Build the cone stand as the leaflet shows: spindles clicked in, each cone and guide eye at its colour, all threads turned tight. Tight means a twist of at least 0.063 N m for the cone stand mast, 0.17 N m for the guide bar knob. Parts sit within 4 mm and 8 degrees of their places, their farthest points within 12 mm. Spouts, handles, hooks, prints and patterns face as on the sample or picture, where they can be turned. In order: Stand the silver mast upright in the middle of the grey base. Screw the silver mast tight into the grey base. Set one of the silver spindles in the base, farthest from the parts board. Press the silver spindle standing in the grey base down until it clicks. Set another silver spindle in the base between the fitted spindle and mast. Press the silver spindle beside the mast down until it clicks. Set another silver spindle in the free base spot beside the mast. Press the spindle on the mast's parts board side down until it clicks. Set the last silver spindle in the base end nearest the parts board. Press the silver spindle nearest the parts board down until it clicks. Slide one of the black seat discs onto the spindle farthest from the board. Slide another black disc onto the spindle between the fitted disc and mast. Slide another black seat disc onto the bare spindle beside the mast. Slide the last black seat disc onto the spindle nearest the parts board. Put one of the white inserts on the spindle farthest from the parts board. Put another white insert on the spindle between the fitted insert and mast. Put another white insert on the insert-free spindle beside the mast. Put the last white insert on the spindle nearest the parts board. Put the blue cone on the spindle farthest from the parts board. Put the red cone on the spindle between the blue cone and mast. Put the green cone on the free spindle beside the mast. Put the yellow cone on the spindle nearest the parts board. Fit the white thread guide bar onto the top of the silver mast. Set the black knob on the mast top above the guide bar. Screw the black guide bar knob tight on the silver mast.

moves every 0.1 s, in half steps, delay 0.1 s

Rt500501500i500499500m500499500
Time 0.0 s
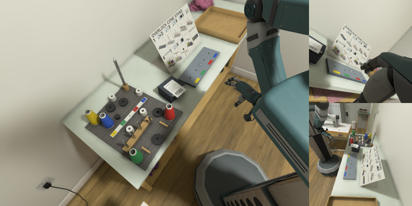C557 R573670368480588543473453584096t515488623i521606624m504606625e572574381

R487500501500496500500t500512501i500488501m500488500
R467500502500488500500t500511501i500487501
R444500501500480500500t500514501i500487501m500488500
R425500497500474500500t500513500i500488500m500488500
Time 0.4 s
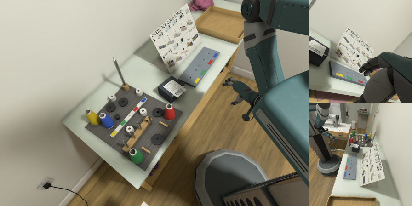C557 R568670368477588542468453582081t515498624i521594625m504596625e569573380

R409498492500468500500t500512500i500489500m500488500
R399496485500466500500t500512500i500490500m500488500
R396494475499466502500t500511500i500489500m500488500
R397494467499466502500t500510500i500488500m500488500
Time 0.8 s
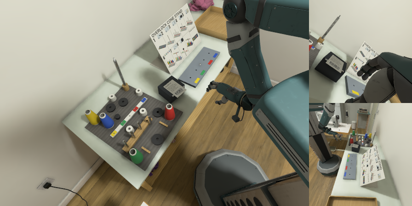C557 R548670366468588535450453572053t515513625i521580626m504581625e552566372

R400490459500466500500t500509500i500492500m500489500
R402486453500466500500t500508500i500494500m500495500
R409480448500470500500t500503500m500496500
R420474446499472502500t500500499m500499500
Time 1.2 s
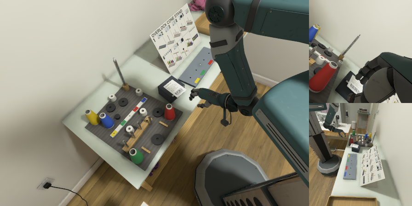C557 R526667357460588526433453558031t515524625i521570626m504570625e536558357

R438466453499478502500t500505499i500495499m500496499
R458460466500484500500t500501500i500499500m500499500
R473448479500490500500t500506499i500496499m500498499
R483432489t500499500i500502500m500501500
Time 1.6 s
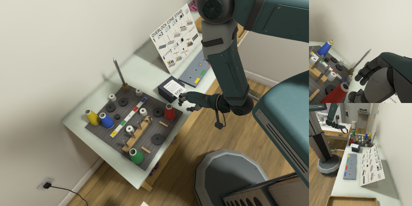C557 R514660348457588520425453547026t515526624i521567625m504567625e528548346

R482416490498496499500
R475406488498494496500t500498501
R464402485497492493500
R455404481497490491500
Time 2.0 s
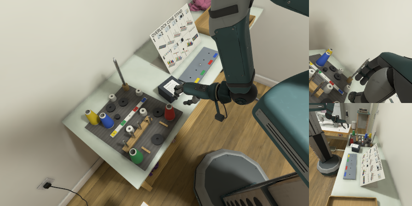C557 R509641345458589517423455545027t515525624i521568625m504568625e531526340

R445408477497488491500
R437410475498486489500
R434414472496486488500
R429420469496486488500
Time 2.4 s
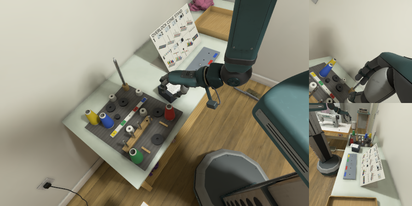C557 R497621340464593511415462538027t515526625i521568625m504568625e543498327

R425424468497486486500
R423426467496486485500
R421428466496486485500
R420432465498486484500
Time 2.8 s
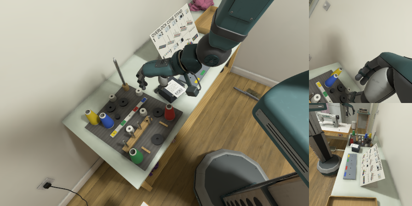C557 R481605334473596506408473529027t515526625i521568625m504568625e558483317

R418432464498486484500
R418434464497488483500
R418434464498488484500
R419434462497488486500
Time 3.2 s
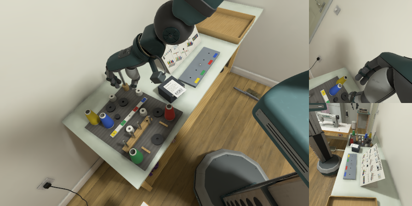C557 R464590326485599502403485520027t515526625i521568625m504568625e562480312

R421436463497490486500
R421436466498490484500
R429444469499492487500
R439452473500492490500
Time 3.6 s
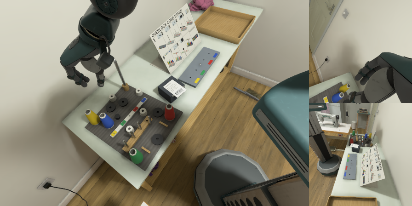C557 R447576319496600500401496513027t515526625i521568625m504568625e557483309

R460466480500494493500
R484484492
hold
hold
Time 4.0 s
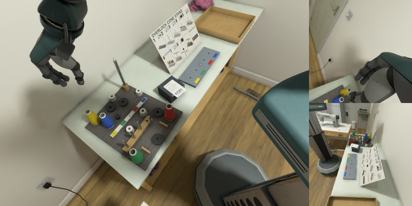C557 R440571316501600500400501510027t515526625i521568625m504568625e551487308

B500500499
B501500492
B503500479
B504500465
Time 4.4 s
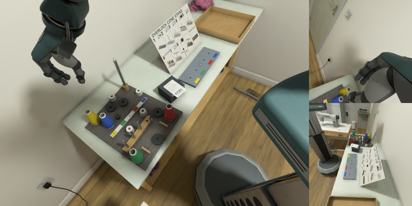C557 R440571318500600500401500511027t515526625i521568625m504568625e551487309

R501500506 B506500452
B507500442
R501500503 B508500434
B509499429
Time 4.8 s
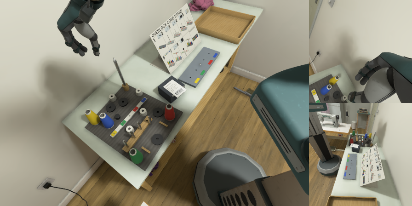C557 R446571346500600500403500526027t515526625i521568625m504568625e554487319

B510499426
B509499426
B509499429
B508499434
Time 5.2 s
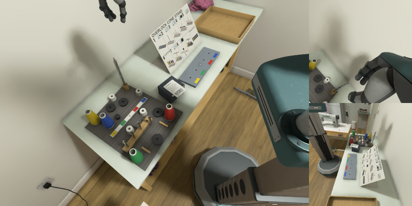C557 R462571385500600500412500547027t515526625i521568625m504568625e561487333

B507500442
B506500452
B505500464
R500500498 B503500477
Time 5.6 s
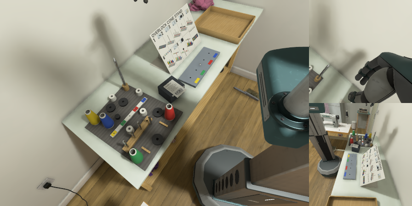C557 R479571410500600500421500561027t515526625i521568625m504568625e569487344

B502500492
R498498496 B508500509
B520500527
R500500504 B534501544
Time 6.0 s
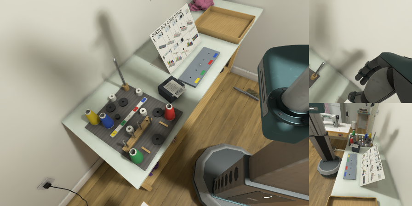C557 R480570413500600500421500561027t515526625i521568625m504568625e571487347

R502504508 B545502557
R500502504 B551503563
B552503564
B548503559
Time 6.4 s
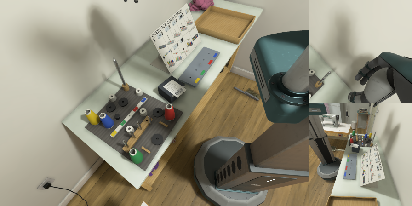C557 R466571410500600500412500547027t515526625i521568625m504568625e567487358

B539502548
B527501532
R501500496 B513500515
R503498497
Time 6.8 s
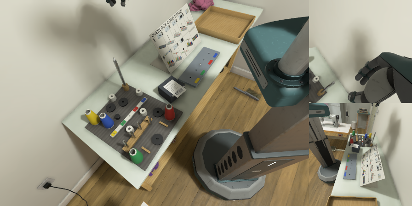C557 R456571406500600500406500535027t515526625i521568625m504568625e562487369

hold
hold
hold
R498502506
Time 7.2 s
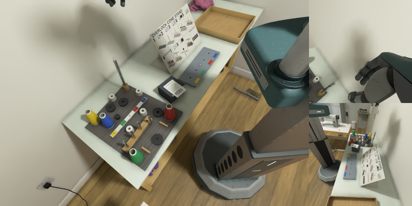C557 R456571405500600500406500535027t515526625i521568625m504568625e562487369

R497500503
hold
hold
hold
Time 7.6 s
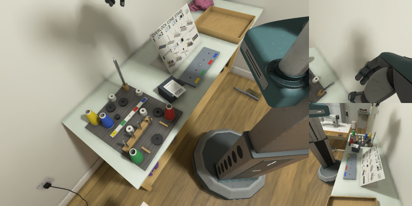C557 R456571406500600500406500535027t515526625i521568625m504568625e561487370

R502502501
R500510500e500510500
R500520500e500522500
R500530500e500532500
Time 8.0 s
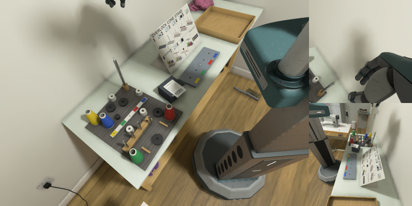C557 R456572406500600500406500535027t515526625i521568625m504568625e561488370

R500536500e500538500
R500546500e500542500
R502552501e497544501
R502550501e497542501
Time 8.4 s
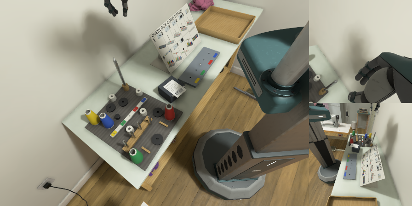C557 R456582406500600500406500535027t515526625i521568625m504568625e561496370

R500540500e500540500
R500538500e500540500
R502540501e500540500
R502540501e500540500
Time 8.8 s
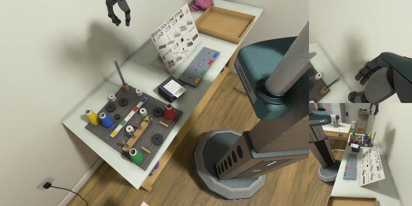C557 R456591406500600500406500535027t515526625i521568625m504568625e561505370

R500540500e500540500
R500538500e500540500
R500540500e500540500
R500538500e500540500
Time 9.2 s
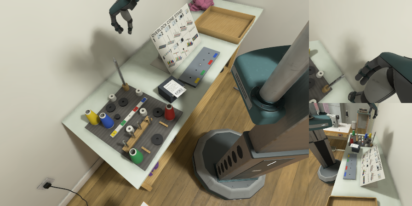C557 R456600406500600500406500535027t515526625i521568625m504568625e561514370

R502540501e500540500
R502538501e503540499
R500540500e500542500
R500540500e500540500
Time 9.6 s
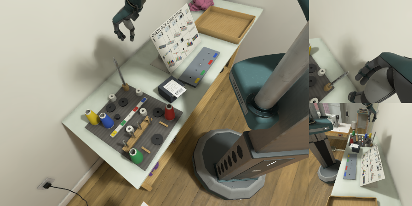C557 R456609406500600500406500535027t515526625i521568625m504568625e561522370

R500538500e500538500
R500538500e500538500
R503538499e500538500
R502538501e500538500
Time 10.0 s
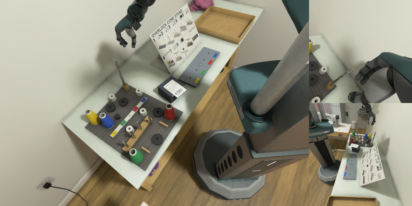C557 R456617406500600500406500535027t515526625i521568625m504568625e561531370

R500538500e500538500
R500532500e503538499
R500522500e505534498
R500510500e503520499
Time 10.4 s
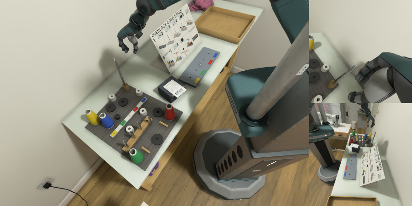C557 R456625406500600500406500535027t515526625i521568625m504568625e561539370

hold
hold
hold
R502502501
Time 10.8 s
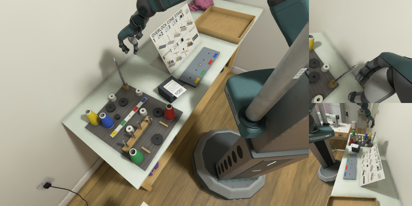C557 R456625406500600500406500535027t515526625i521568625m504568625e561542370

hold
R493498502
R477496507
R457494513
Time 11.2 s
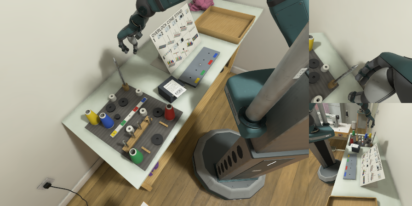C557 R455625406500600500406500535027t515526625i521568625m504568625e561542370

R440490520
R431490523
R426492523
R431504521
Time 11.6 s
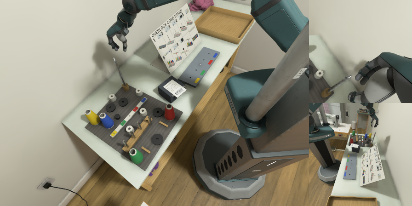C557 R441623411501600500406501535027t515526625i521568625m504568625e552551373

R443518518
R457530513
R471542509
R484546505
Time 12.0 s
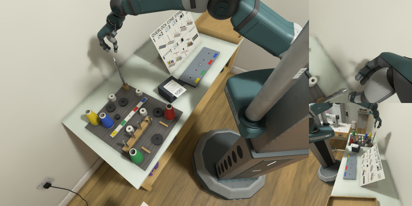C557 R430628414501600500406501535027t515526625i521568625m504568625e541565377

R493540502
R497526501
R500512500
hold
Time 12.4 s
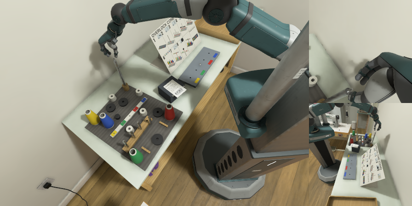C557 R428635415500600500406500535027t515526625i521568625m504568625e539570377

hold
hold
R503510499
R503520499
R501530498
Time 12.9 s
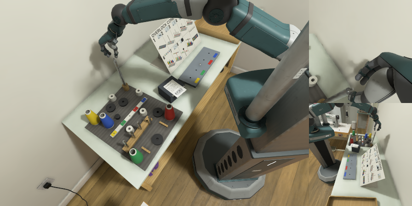C557 R428636415500600500406500535027t515526625i521568625m504568625e539570377

R500536500
R500540500
R502538501
R500530500
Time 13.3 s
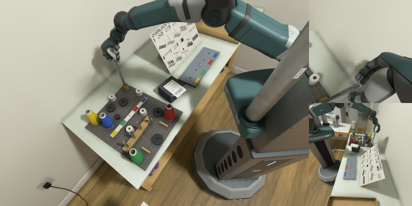C557 R428644414500600500406500535027t515526625i521568625m504568625e538572378

R500522500
R500512500
hold
hold
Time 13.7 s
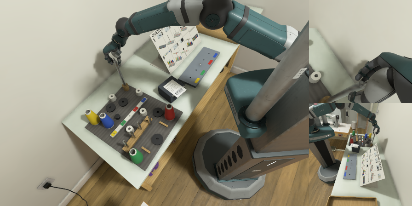C557 R428649414500600500406500535027t515526625i521568625m504568625e537574378

Rt500506500i500495500m500496500
hold
Rt500506500i500495500m500496500
Rt500505500i500495500m500496500
Rt500505500i500495500m500496500
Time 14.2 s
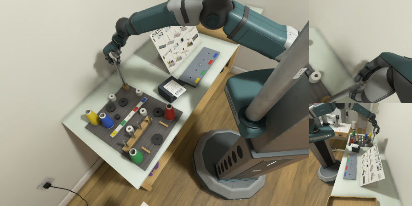C557 R428649414500600500406500535018t515531625i521563625m504564625e537574378

Rt500505500i500495500m500496500
Rt500500499i500499500m500496500
Rt500500499m500495500
Rt500504499i500497499m500500499
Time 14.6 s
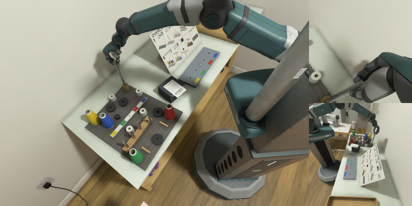C557 R428649414500600500406500535011t515534625i521560626m504560625e537574378

Rt501510498i500494498m500500499
Rt500508499i500496499m500501500
Rt500507498m500499500
Ri499495498
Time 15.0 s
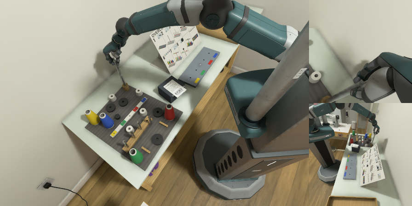C557 R428649414500600500406500535010t515535625i522559625m504560625e537574378

Rt501506498m500498499
hold
Rt501507498i500495499
hold
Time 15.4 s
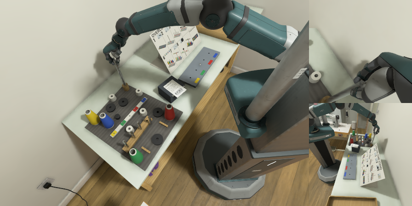C557 R428649415500600500406500535010t515535624i521559625m504560625e537574378

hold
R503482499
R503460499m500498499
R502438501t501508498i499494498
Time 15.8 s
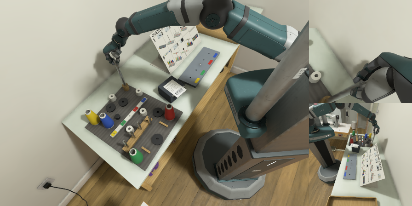C557 R428648414500600500406500535010t515535624i522559626m504560625e537573378

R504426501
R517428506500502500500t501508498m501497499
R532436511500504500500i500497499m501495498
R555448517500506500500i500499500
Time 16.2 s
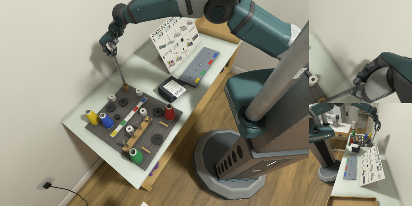C557 R430634415500600500406500535006t516537624i521555624m504562625e540567377

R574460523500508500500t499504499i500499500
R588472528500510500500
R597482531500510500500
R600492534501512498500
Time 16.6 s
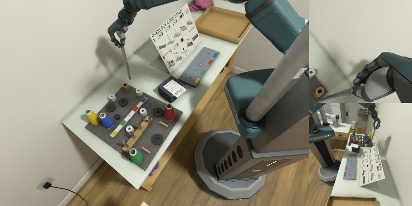C557 R445625419499600500409499541005t517538624i521554624m504561625e552552376

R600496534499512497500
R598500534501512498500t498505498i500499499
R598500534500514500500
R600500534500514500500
